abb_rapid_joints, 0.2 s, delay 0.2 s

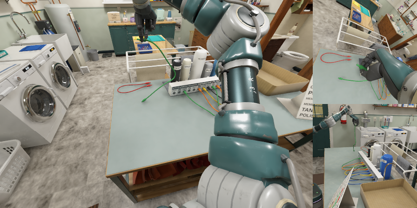R joints 129 44 -105 68 -103 95 -114, 631 -346 1243, 4 5 -100, 66 -75 -1, 8, tips 15 36 123, 23 59 125, 6 60 124, -10 43 56, -22 42 51. Torso joints 654. Base. Head -36 43. Camera 121 -53 1381, 59 -43 -68, -59 -81 0
MoveAbsJ [129.2,43.9,-105.3,68.0,-102.7,95.3,-113.7], vmax, fine, tool0;
g_MoveTo 8.4;
Set_thumb [15.1,35.9,123.1];
Set_index [23.5,59.1,124.8];
Set_middle [6.3,59.6,124.3];
Set_ring [-9.9,43.3,55.8];
Set_little [-21.9,41.8,51.1];
Set_torso [654.1];
Set_base [0.0,0.0,0.0];
Set_head [-35.9,42.9];

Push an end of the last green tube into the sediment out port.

MoveAbsJ [129.2,43.9,-105.3,68.0,-102.7,95.5,-113.6], vmax, fine, tool0;
g_MoveTo 0.0;
Set_thumb [16.3,50.3,117.7];
Set_index [22.1,50.5,121.9];
Set_middle [5.8,51.9,121.0];
Set_ring [-10.1,43.5,55.6];
Set_little [-21.2,41.0,51.9];
